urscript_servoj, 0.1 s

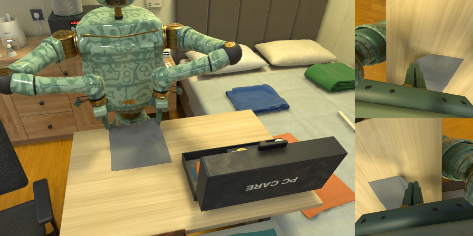R joints 96 40 -102 135 -130 89 -20, 337 -107 90, 0 12 -99, -100 -1 0, 2. L joints 104 39 -110 136 -126 82 -17, 336 117 91, 0 -11 -99, 100 -2 0, 2. Torso joints 271. Base. Camera 1301 -11 811, -79 17 -59, 21 98 0
servoj([1.6805, 0.6900, -1.7887, 2.3540, -2.2656, 1.5491, -0.3448]) # right
rq_move(251) # right
servoj([1.8126, 0.6840, -1.9253, 2.3675, -2.1930, 1.4351, -0.3011]) # left
rq_move(251) # left
set_torso([0.271])
set_base([0.000, 0.000, 0.0000])

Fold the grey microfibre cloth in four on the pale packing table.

servoj([1.6851, 0.6881, -1.7836, 2.3318, -2.2507, 1.5463, -0.3644]) # right
rq_move(255) # right
servoj([1.8175, 0.6869, -1.9213, 2.3434, -2.1748, 1.4320, -0.3285]) # left
rq_move(255) # left
set_base([0.000, 0.000, 0.0004])
